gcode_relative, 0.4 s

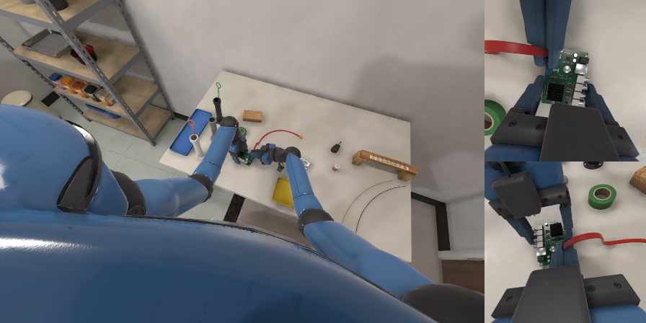R 552 112 41, 17 77 -61, 98 -21 0, 5. L 532 170 18, -5 -25 -97, -98 21 0, 73. Camera 88 19 861, 44 14 -89, 31 -95 0

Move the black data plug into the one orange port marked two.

T1 G91 G1 X-0.5 Y0.1 Z-6.0 A0.0 B0.0 C0.0 S0.3
T2 G91 G1 X0.0 Y0.0 Z0.0 A0.0 B0.0 C0.0 S62.9
